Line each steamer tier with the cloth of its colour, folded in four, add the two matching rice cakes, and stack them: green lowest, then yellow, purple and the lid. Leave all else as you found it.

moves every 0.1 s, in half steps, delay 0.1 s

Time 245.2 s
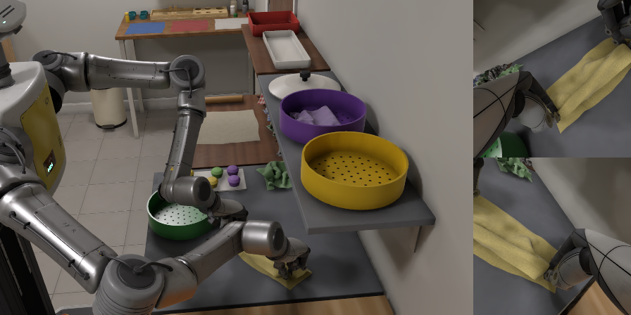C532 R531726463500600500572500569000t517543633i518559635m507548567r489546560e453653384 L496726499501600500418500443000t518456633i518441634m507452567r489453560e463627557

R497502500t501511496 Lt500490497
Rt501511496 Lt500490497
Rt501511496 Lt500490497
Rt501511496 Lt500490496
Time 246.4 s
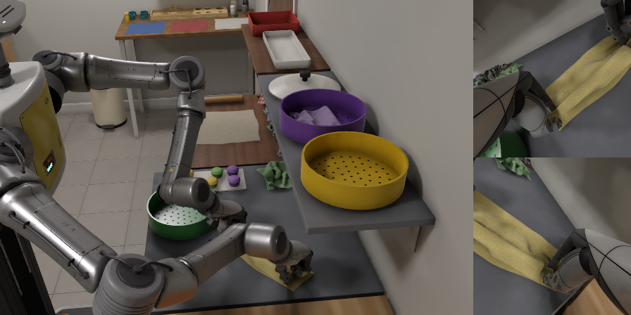C532 R533727461500600500572500569005t516535634i517566635m507547576r489544570e453652385 L495727498501600500418501443007t516467634i517434635m507453577r489457570e463627557

R503500494t499493500i499506500m500500502 L494502500t500503500i499491501m500500502
R503500494t499491500i500508500m500500502 L494502500t499505500i499489501m500500502
R503500494t499492500i500506500 Lt499505500i499488500
Ri500502500m500500501 Li499489500
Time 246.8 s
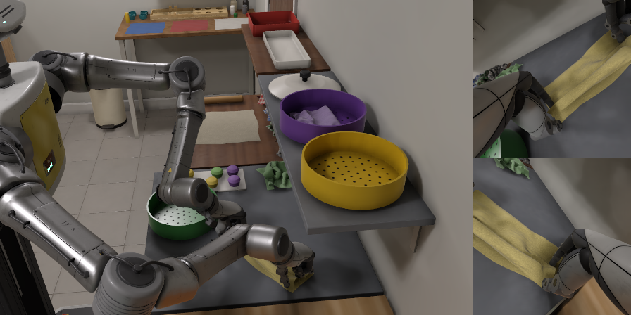C532 R534727460500600500572500569017t515527634i516574635m507547579r489543572e454652384 L495727497501600500418501443016t515471634i516425635m507453580r489457571e463627556

Rt500499500
Rt501509499i501494499r500500499
Rt501515498i501489498m500500496r500500497 Li500498501
Rt502517497i502487497 Li500500501
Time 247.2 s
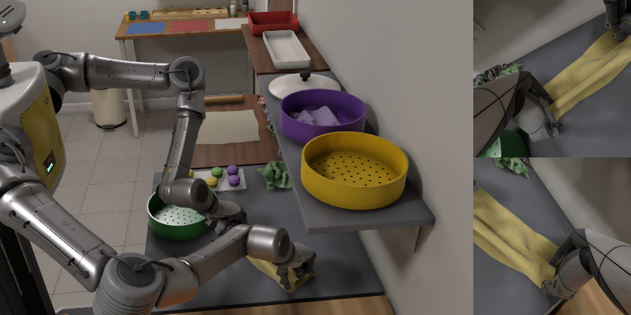C532 R534727459500600500572500569016t515528634i517573635m507547580r489543571e454652384 L495727497501600500418501443023t514475634i516417635m507453580r489457571e463627556

Rt501512497i501490498r500500497 Li500501501
Rt500505499i500496499m500500498r500500497 Lt499502500i500499500
R498494504t499499500i500501500m500500498r500500498 L497500503i501501500
R497488503t498494502i499505502m500500501r500500501 L497494503t500503500
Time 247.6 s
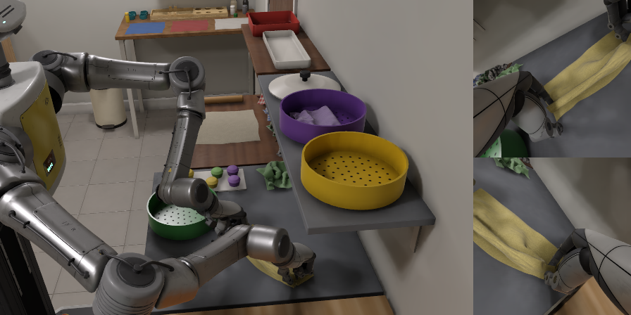C532 R534727459500600500572500569000t517541631i518562633m507547575r489543567e454652384 L495727497501600500418501443024t514476634i516418636m507453580r489457571e463627556

R499482501t498487503i499511503m500500502r500500504 L497486503t499503500i501500500
R499476501t497484502i498515502m499501504r500500505 L497478500e502482496
R491470502500508500500t498486501i499513501m500500502r500500503 L496472501i500501500
R483464502500520500500m500500502 L497464503i499501500
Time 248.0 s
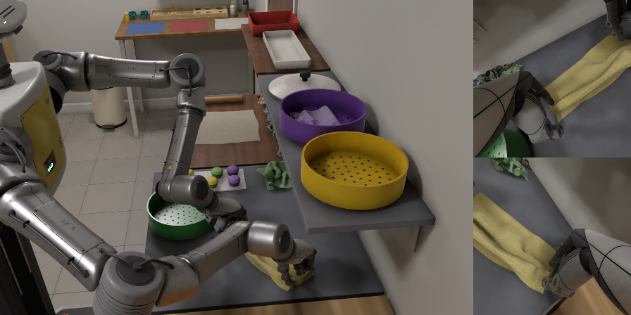C532 R534723460500600500573500569018t515527634i517575635m507548578r489543571e454650384 L494724497501600500418500443027t514479634i517418636m507453580r489457571e463625557

R472458501500528500500m500500502 L498458507
R460452501500532500500t500498500m500500502 L497452508
R466462501500524500500 L495462507
R482482500m500499501 L497480503
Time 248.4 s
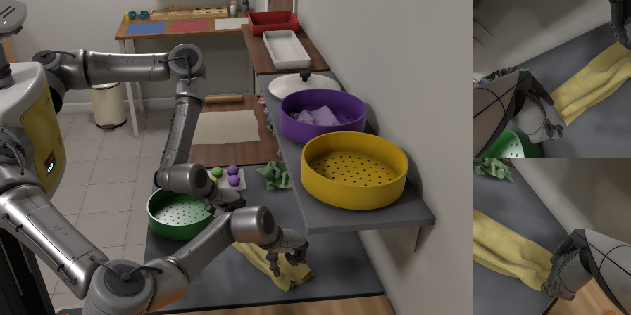C532 R528715460500600500585500553026t514521634i516580635m507548580r489543571e450651379 L494715499501600500418500443027t514479634i516419636m507453580r489457571e463619559

hold
hold
R498498504500502500500 L500500503500504500500i500501500
R491496505503512500500 L502500509497514500500
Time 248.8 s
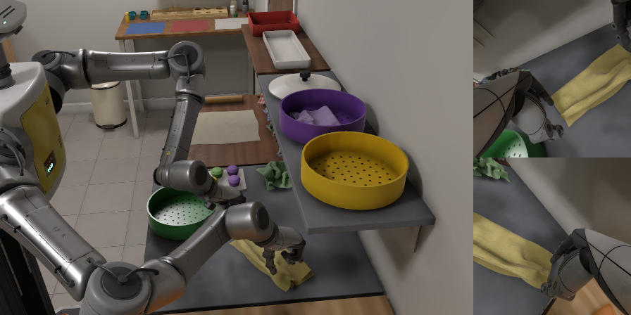C532 R527714460500600500586500551026t514521634i516580635m507547581r489543571e449651378 L494714498500600500418500443027t514479634i516419636m507453580r489457571e463618559

R484496509507524502500t500501500i500499500 L508500515494524500500t500499500e497492535
R480498513510528502500i500499500 L512502516493532498500e495490539
R481500515510530502500i499500500 L512502516493534498500i500501500
R481500515510530502500i499500500 L512502516493532498500
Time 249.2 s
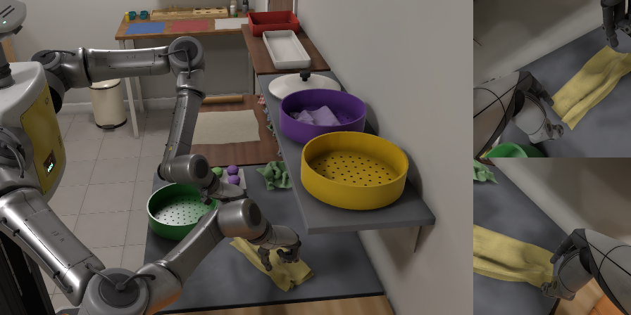C532 R524713462499600506593498536025t514522634i516580635m507547580r489543571e448654378 L497715501501600497409499459026t514478634i516419636m507453580r489457571e462616565

R481500515510530502500i500499500e497524511 L512502516493532498500i500502500
R479498516508530500500i500499500 L512502513493532498500i500501500
R481498517507530502500 L512502513493532498500i500501500
R479500519508530503500t500501500 L514504512492532497500t500499500
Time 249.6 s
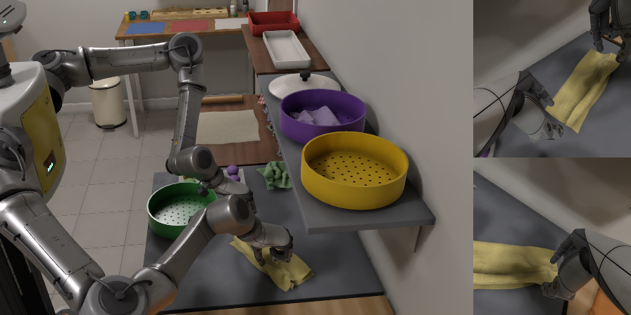C532 R521714465500599513599498514025t514522634i516579635m507547580r489543571e446660379 L499715503500600492402499481025t514478634i516421636m507453580r489457571e461616575

R481498520510530502500 L514504512492532497500e488508540
R481498520510530502500 L512502511493534498500e488506535
R480498523510528502500 L514502509493532498500e490502536
R480498523507528499500 L517500509493532501500e490504531
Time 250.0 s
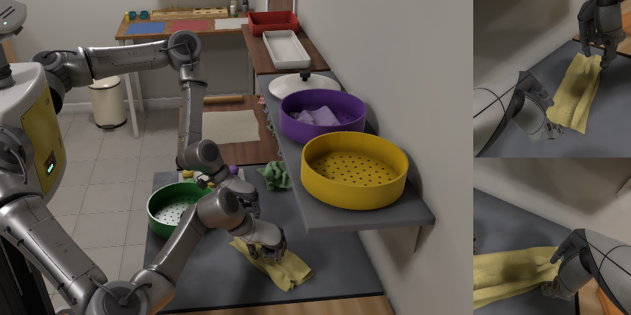C532 R517713469502598520600499492024t514522634i516579635m507547580r489543571e445667383 L503716505499599488400500506024t514478634i516421636m507453580r489457571e458617583

R477502526506526497500 L515504508491530502500e490510525
R477502531506524497500 L517502507491530502500
R477504534507524496500 L517502507493530504500
R477502534507524496500 L517498507493530504500
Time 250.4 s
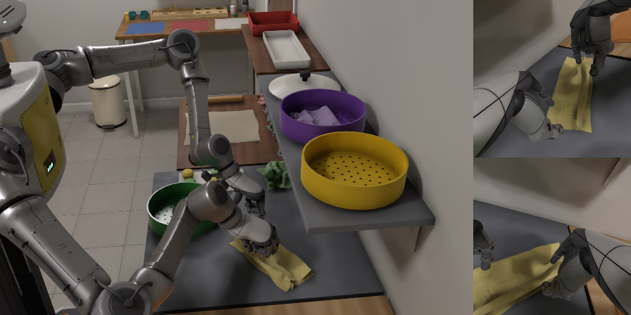C532 R513714475508597524596499474024t514523634i516579635m507547580r489543571e444674389 L506717506494599484404499528024t514478634i516421636m507453580r489457571e456617589

R476504536507524496500 L515502505493530504500
R475504538507524496500 L517502504493530504500
R475508538506524497500e500530551 L517502504493530504500
R478508536506524497500e500528551 L515502505494530503500
